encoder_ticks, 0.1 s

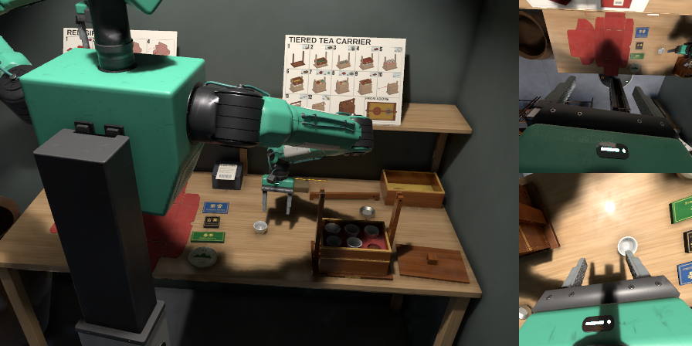R joints 62 42 -103 85 -99 68 43, 495 -271 886, -26 -1 -97, -6 100 0, 74. L joints 121 57 -88 121 -61 104 -112, 424 252 1457, 0 0 -100, 0 -100 0, 110. Torso joints 885. Base. Camera -752 -481 1868, 82 18 -55, 22 -98 1
2751,2523,873,3019,918,2819,2539,74,3427,2702,1041,3430,1359,3232,772,110,885,0,0,2048

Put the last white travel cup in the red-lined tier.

2741,2472,864,3027,878,2816,2570,74,3427,2701,1041,3430,1359,3232,773,110,885,0,0,2048
